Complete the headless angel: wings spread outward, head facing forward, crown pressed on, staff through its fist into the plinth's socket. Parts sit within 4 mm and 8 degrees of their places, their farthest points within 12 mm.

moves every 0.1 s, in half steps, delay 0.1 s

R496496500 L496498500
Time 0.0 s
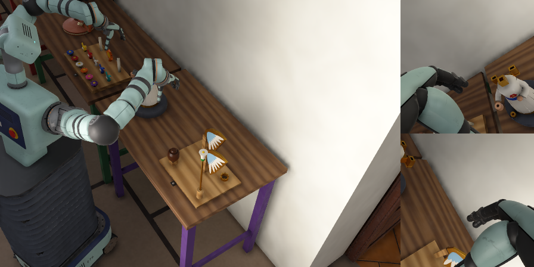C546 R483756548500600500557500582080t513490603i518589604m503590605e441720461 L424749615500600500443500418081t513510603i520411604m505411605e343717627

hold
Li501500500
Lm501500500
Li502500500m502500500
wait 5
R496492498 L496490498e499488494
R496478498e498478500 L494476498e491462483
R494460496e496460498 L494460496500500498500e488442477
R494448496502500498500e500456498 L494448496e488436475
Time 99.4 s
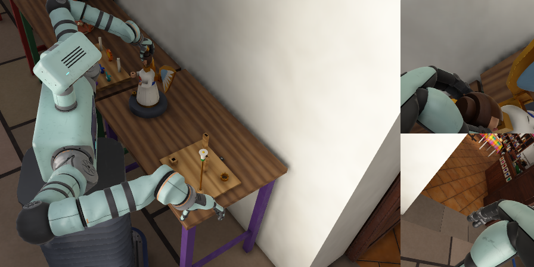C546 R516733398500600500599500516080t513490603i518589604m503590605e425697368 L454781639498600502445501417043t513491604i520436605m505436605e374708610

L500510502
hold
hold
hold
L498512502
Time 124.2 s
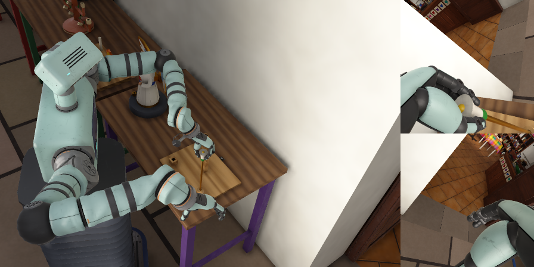C546 R516733399500600500599500516080t513490603i518589604m503590605e425696368 L521787498500600500400500508014t513476605i520451606m505449606e479736573

hold
Lt500492498m500506498
Li499505499
hold
hold
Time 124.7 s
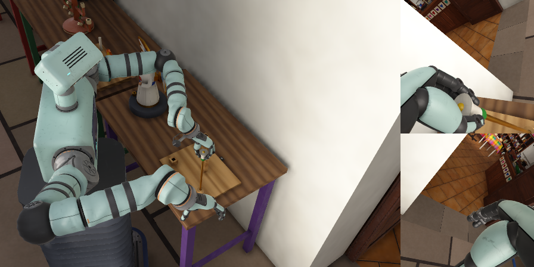C546 R516733399500600500599500516080t513490603i518589604m503590605e425696368 L521787498500600500400500508012t513474604i520451605m505449605e479736573

hold
Le498540502
Le494576501
Le490586495
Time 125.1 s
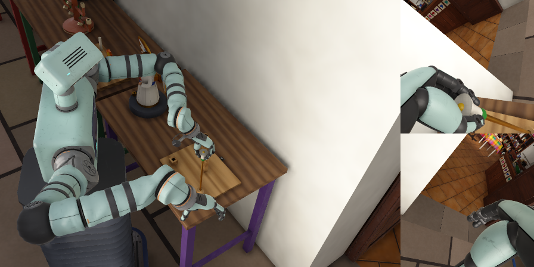C546 R516733398500600500599500516080t513490603i518589604m503590605e425696368 L521787498500600500400500508011t513474604i520451606m506449605e479740573

Lt500490497m499507497e489584487
L498488502t500488497i499506498e491560487
L498472502i499507497m500508497e499516494
L498446502t500490498i499506498m500507498
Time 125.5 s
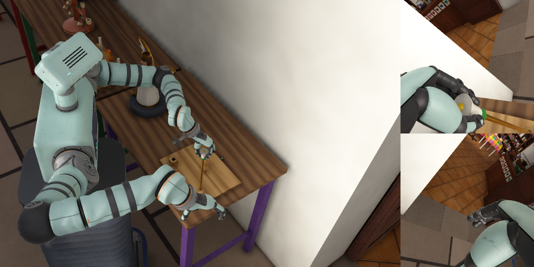C546 R516733399500600500599500516080t513490603i518589604m503590605e425697368 L521786498500600500400500508011t513473604i520451605m505449605e477756571

L498420502t500492498i499504498m500506498
L491404507
L484400519
L473412540500498502500t501491497i499504499
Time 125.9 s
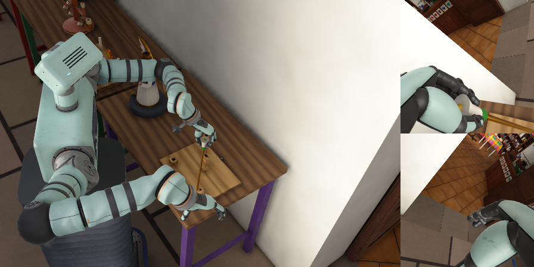C546 R516733398500600500599500516080t513490603i518589604m503590605e424696368 L520768499500600500400500508011t512474604i520452605m505449606e479746571

L458440567500498506500t501489497i499505499m500507497
L449464584499500508500t501488496i498506498m500508496e466476575
L446474592499500508500e457486579
L446480594
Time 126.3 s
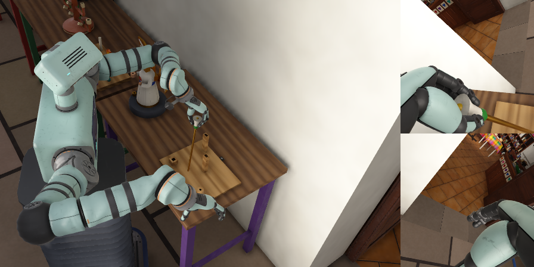C546 R516733399500600500599500516080t513490603i518589604m503590605e425696368 L511757513497600500400497507010t512473604i520452605m506449605e474735583

L444482592501498508500
L444482592501498508500
L446484592500498506500e424496574
L446484594500498506500e416500569
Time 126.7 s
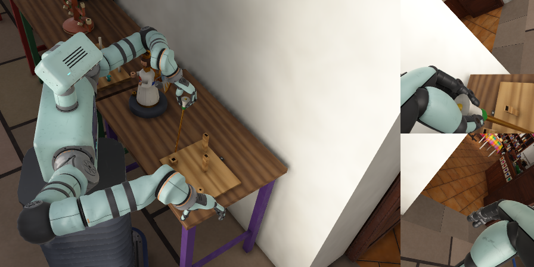C546 R516733399500600500599500516080t513490603i518589604m503590605e425697368 L499753534493600499400493506011t512474604i520452605m506450605e461731601

L444486594500496506500e404492566
L444486594500496504500e393492561
L446486594500494502500e383492555
L446488596500492502500e372488544
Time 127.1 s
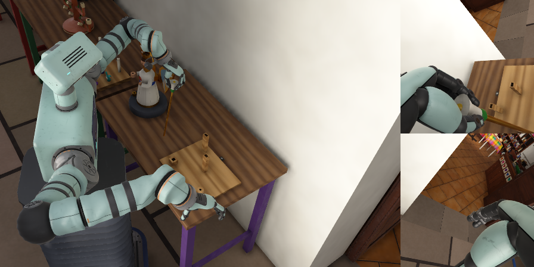C546 R516733399500600500599500516080t513490603i518589604m503590605e425697368 L488750554491600498400491504011t512474604i520452605m506450605e440731616

L444490596500492504500e359476530
L445490588500492504500e364478517
L452490576502492502500e399504508
L454492570502490502500e435544507
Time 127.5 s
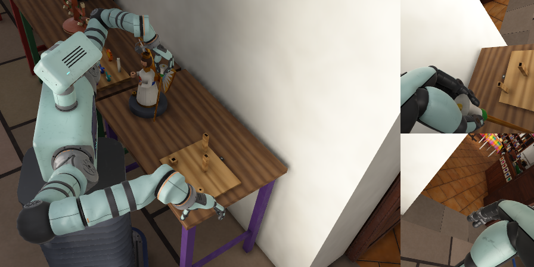C546 R516733399500600500599500516080t513490603i518589604m503590605e425697368 L476748573490599496401490498011t512474604i520452605m506450605e410727623

L451492578500488502500
L447492588500484502500
L442494594502482502500
L440496593502482502500
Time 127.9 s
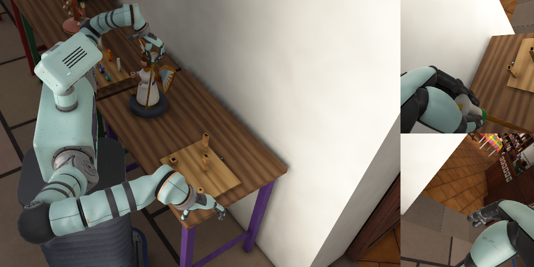C546 R516733399500600500599500516080t513490603i518589604m503590605e425697368 L466746590490599495401489488011t512474604i520452605m506450605e398741624

L438494591502482502500
L438492589504482502500e441526487
L438492589504484500500e435510483
L438492589504484500500e429502480
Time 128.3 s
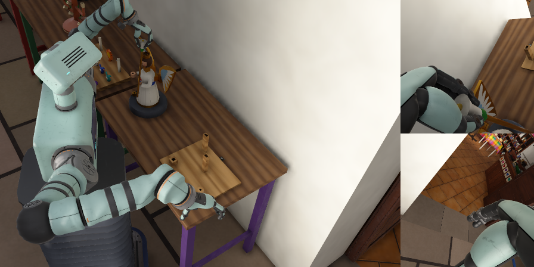C546 R516733399500600500599500516080t513490603i518589604m503590605e425697368 L453745610491599494403490476011t512474604i520452605m506450605e386750622

L436492589506484499500e441506481
L439492587506484497500e451506482
L447496588506486497500e475514488
L457502587506490497500e489520491
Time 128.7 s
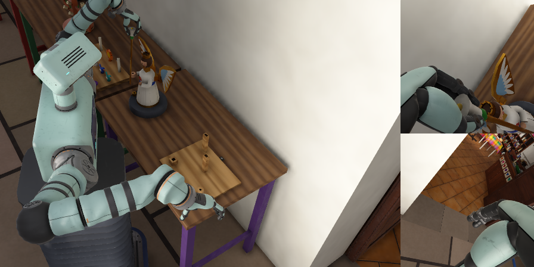C546 R516733399500600500599500516080t513490603i518589604m503590605e425697368 L440743629494600496406493466011t512474604i520452605m506450605e373752618

L468506570506492497500e489522491
L478504548506492495500e495518494
L488502525
L495500508504498500500t500490497i500504498m499507497
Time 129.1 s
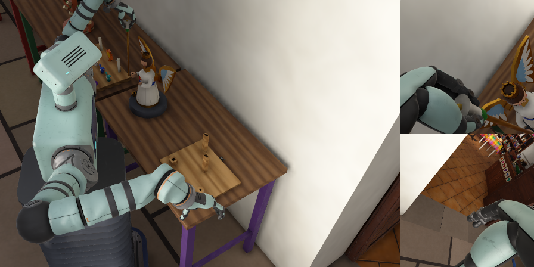C546 R516733399500600500599500516080t513490603i518589604m503590605e425697368 L434745643499600499408499460011t512474604i520452605m506450605e371756616

Lt500492498i500503499m499506498
hold
hold
Lm500506497
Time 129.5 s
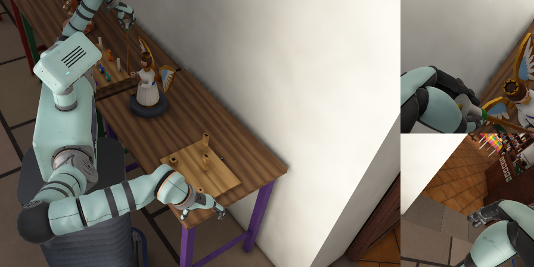C546 R516733399500600500599500516080t513490603i518589604m503590605e425697368 L433745643498600501408499460011t512474604i520452605m505449606e371757616

hold
L502498498
hold
hold
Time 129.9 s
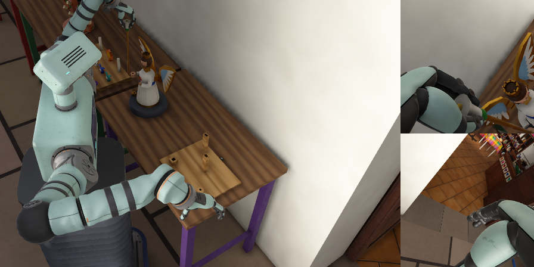C546 R516733399500600500599500516080t513490603i518589604m503590605e425697368 L434745643498600501408499460011t512474604i520452605m505449605e371757616

hold
L505498506
L511500513
L509502511
L507502507
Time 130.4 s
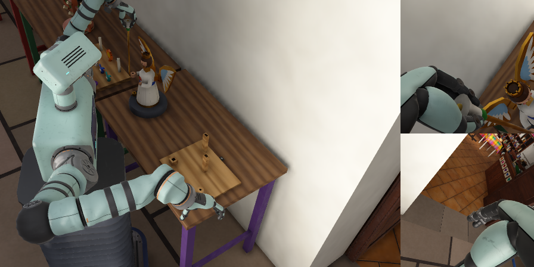C546 R516733399500600500599500516080t513490603i518589604m503590605e425697368 L435745644498600501408499460011t512474604i520452605m505449605e373757616

L504504502
L500508500
L498512498
L500514498
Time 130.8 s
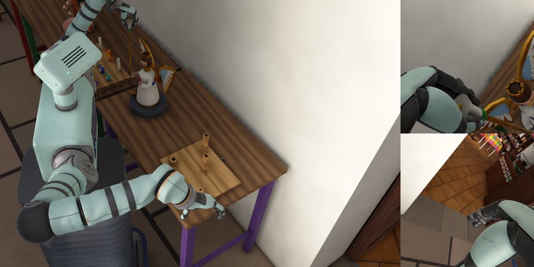C546 R516733399500600500599500516080t513490603i518589604m503590605e425697368 L436747646498600501408499460011t512474604i520452605m505449605e374758616

L500512500
L500510500
L500506498
hold
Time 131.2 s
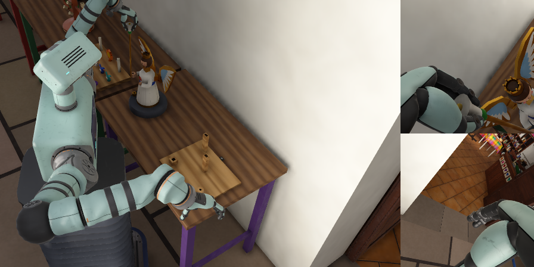C546 R516733399500600500599500516080t513490603i518589604m503590605e425697368 L436750646498600501408499460011t512474604i520452605m505449605e373761615

hold
hold
L500506502500500502500
L502516502
L502530500e509532493
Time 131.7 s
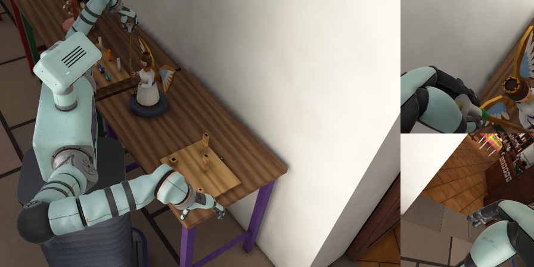C546 R516733399500600500599500516080t513490603i518589604m503590605e425697368 L436751646498600501408498460011t512474604i520452605m505449605e373762615

L502542500e511546487
L500552500e510552481
L500558498e510554477
L500558498e512554475
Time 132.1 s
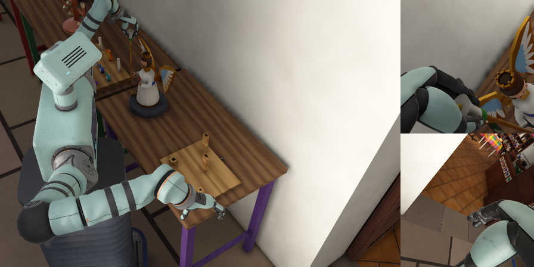C546 R516733399500600500599500516080t513490603i518589604m503590605e425697368 L436761646497600501408498460011t512474604i520452605m505449605e375771612

L500552500e514550475
L500544500e514542477
L500538498e512536479
L500530498e509528483
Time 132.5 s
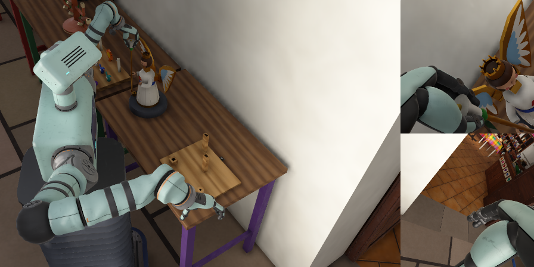C546 R516733399500600500599500516080t513490603i518589604m503590605e425697368 L436773646498600501408498460011t512474604i520452605m505449605e378782607

L500524500e509522487
L498520500e509520487
L498518500
L500514500
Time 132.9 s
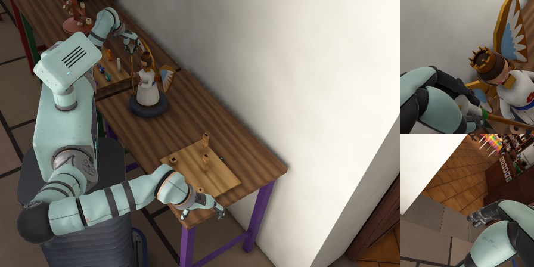C546 R516733399500600500599500516080t513490603i518589604m503590605e425697368 L436780646497600501408498460011t512474604i520452605m505449605e380788603

L500510500
L500508500
L500506500
hold
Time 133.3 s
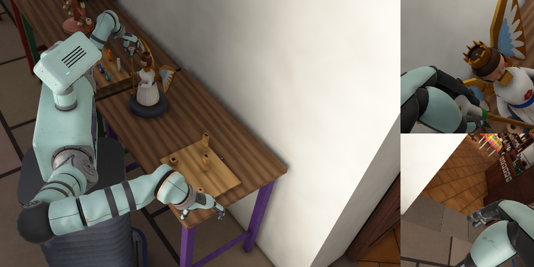C546 R516733399500600500599500516080t513490603i518589604m503590605e425697368 L436783646497600501408498460011t512474604i520452605m505449605e381790601

hold
hold
L498486498502500500500
L500474498
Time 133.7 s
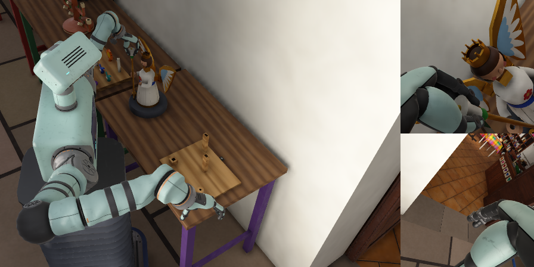C546 R516733399500600500599500516080t513490603i518589604m503590605e425697368 L436783646497600501408498460011t512474604i520452605m505449605e382791601

L500464498504500500500
L498454498504500500500e490470521
L499448494504500500500e488464523
L501446492506500500500e486460523
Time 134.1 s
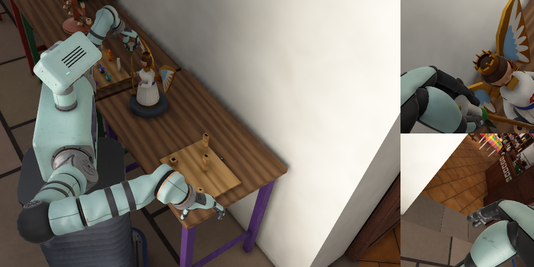C546 R516733399500600500599500516080t513490603i518589604m503590605e425697368 L436775646497600503408499460011t512474604i520452605m505449605e379785605

L501446492506500500500e484460523
L501446490506500500500e486458521
L501446490506500500500e486458519
L501446490506500499500e489458517
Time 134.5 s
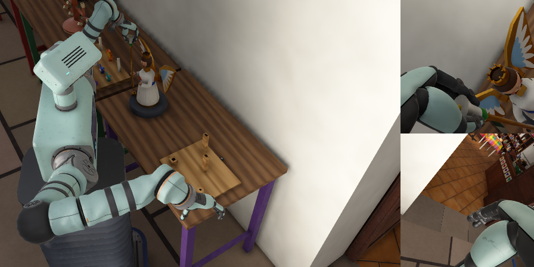C546 R516733399500600500599500516080t513490603i518589604m503590605e425697368 L436763644496600508408500460011t512474604i520452605m505449605e376776610

L499448490506500499500e491458517
L499446490506500500500e491456517
L501448490506500500500e493456515
L501452492e495458512
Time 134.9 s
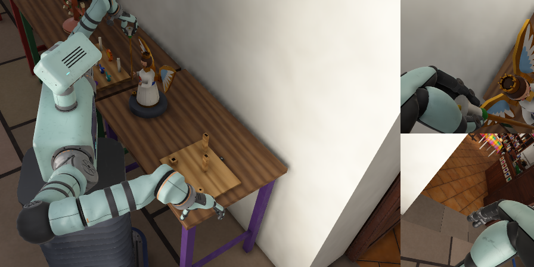C546 R516733399500600500599500516080t513490603i518589604m503590605e425697368 L436752642497599513408502460011t512474604i520452605m505449605e374767614

L500460494502500500500e497466510
L500470496502500500500
L498484502
L498492506
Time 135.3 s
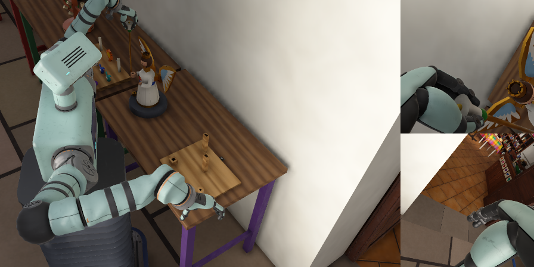C546 R516733399500600500599500516080t513490603i518589604m503590605e425697368 L436745641496599515408503460011t512474604i520452605m505449605e373759616

L499496508
L499498508
hold
Lt502492498
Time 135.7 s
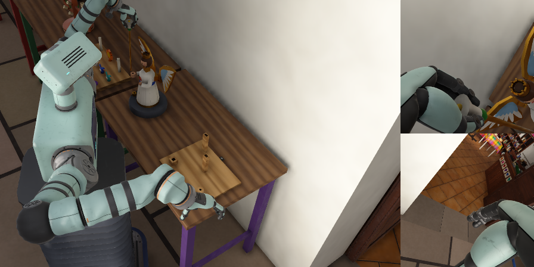C546 R516733399500600500599500516080t513490603i518589604m503590605e425697368 L436744643497599515408503460011t512474604i520452605m505449605e373758616

hold
hold
L500498504498500500500
L499500508496500498500
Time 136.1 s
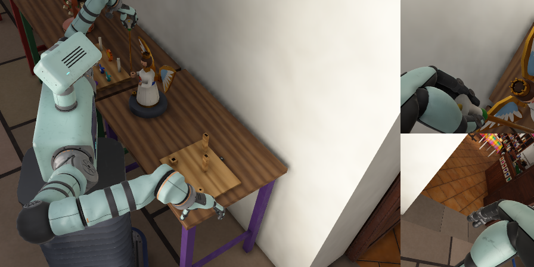C546 R516733399500600500599500516080t513490603i518589604m503590605e425697368 L436744643497599515408503460011t513474604i520452605m505450605e373759616

L501502510494500496500
L501504510494500496500
L499504510494500498500
L499502508494500498500
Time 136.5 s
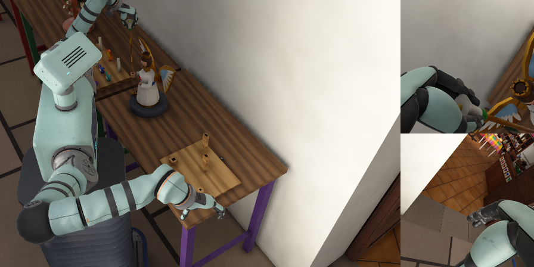C546 R516733399500600500599500516080t513490603i518589604m503590605e425697368 L436746645499599510408503460011t513474604i520452605m505450605e374760616

Lt500492498
L500498500
hold
hold
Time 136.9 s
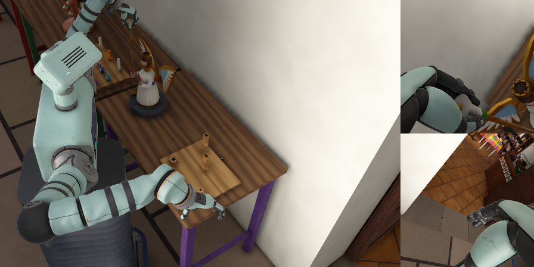C546 R516733399500600500599500516080t513490603i518589604m503590605e425697368 L436746646500600508408503460011t513474604i520452605m505450605e374760616

L500500500
L500504500
L498508500
L498510500
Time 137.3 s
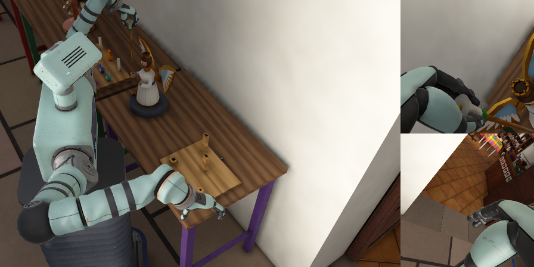C546 R516733399500600500599500516080t513490603i518589604m503590605e425697368 L436747646500600508408503460011t513474604i520452605m505450605e375761616

L500510500
L500512498498500500500
L500516498
L500518500e508522495
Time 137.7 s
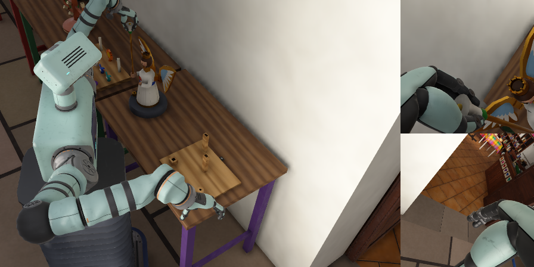C546 R516733399500600500599500516080t513490603i518589604m503590605e425697368 L436751646500600507409503460011t513474604i520452605m505450605e374764615

L500518500
L500518498
L500510498
hold
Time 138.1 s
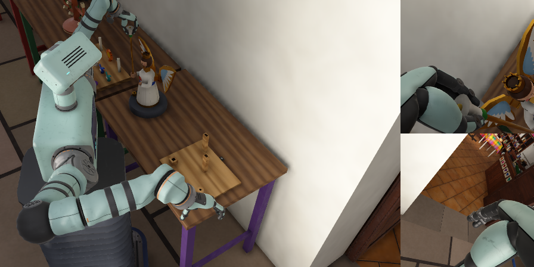C546 R516733399500600500599500516080t513490603i518589604m503590605e425697368 L436755646500600507408503460011t513474604i520452605m505450605e375768614

L500496500
hold
L500498500
L500506498
L500516498
L500530500
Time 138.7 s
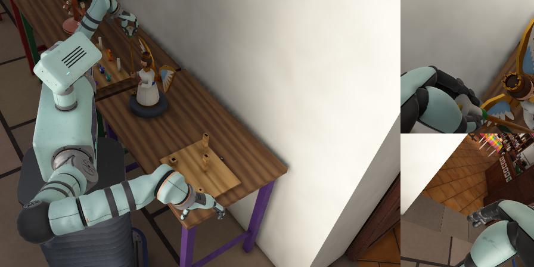C546 R516733399500600500599500516080t513490603i518589604m503590605e425697368 L436756646500600507409503460011t513474604i520452605m505450605e376769613

L500542500t499492498
L500546498e516548477
L500548498e520552476
L500548500
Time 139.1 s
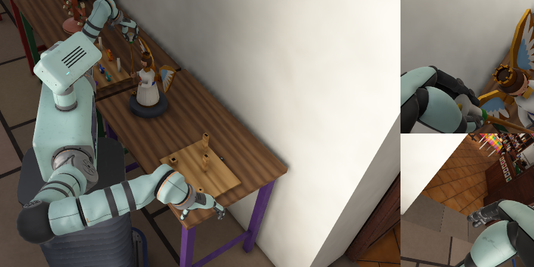C546 R516733399500600500599500516080t513490603i518589604m503590605e425697368 L436765646500600507409503460011t512474604i520452605m505450605e377778609

L500544500502500502500
L500534500
L500528500500500500500
L500522498e515524483
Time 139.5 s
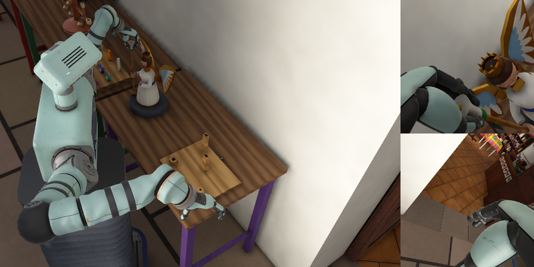C546 R516733399500600500599500516080t513490603i518589604m503590605e425697368 L436775646499600508408503460011t512474604i520452605m505449605e380787604

L498518498
L498516500
L500514500
L500514500
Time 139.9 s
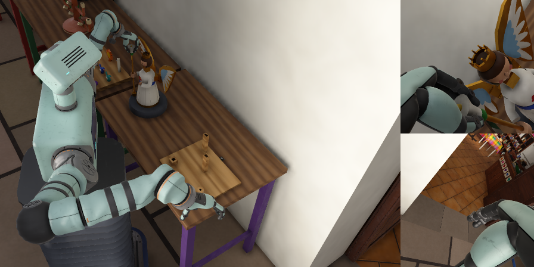C546 R516733399500600500599500516080t513490603i518589604m503590605e425697368 L436780646500600508408503460011t512474604i520452605m505449605e383792601

L500510500
L500508500
L500506500
hold
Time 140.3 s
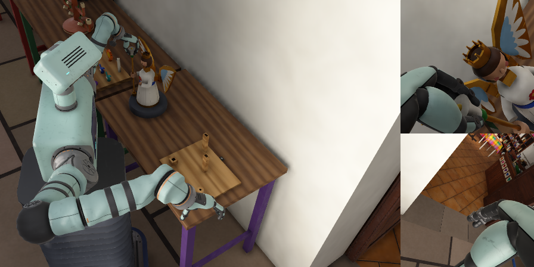C546 R516733399500600500599500516080t513490603i518589604m503590605e425697368 L436783646500600508408503460011t512474604i520452605m505450605e384794599

Lt501490498i499504499
Lt501489497m500507497
Lt502487496i499505498
L500498502
hold
Lt501488496
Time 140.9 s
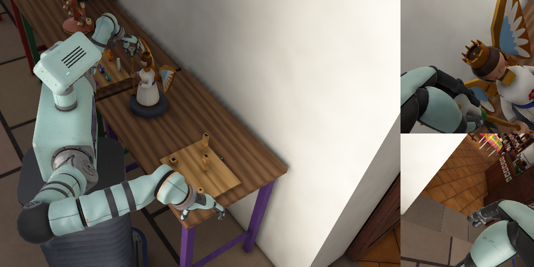C546 R516733399500600500599500516080t513490603i518589604m503590605e425697368 L436783646500600508408503460010t512474604i520453605m505450605e384794599

hold
Lt501490497i499504498m500506497
Lt500496499i499502499m500503499
L498500500t500501500i500499500m500499500
Li500499500
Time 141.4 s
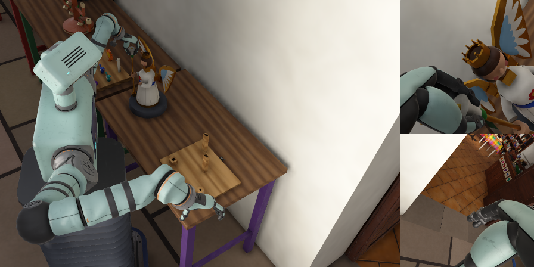C546 R516733399500600500599500516080t513490603i518589604m503590605e425697368 L436783646500600508408503460011t512475604i520452604m506450605e384794599

Lt500501500i500498500m500498500
Lt500502500i500497500m500498500
Lt500504500i500495500m500495500
Lt500510500i500488501m500490500
Lt500514500i500483501m500485500
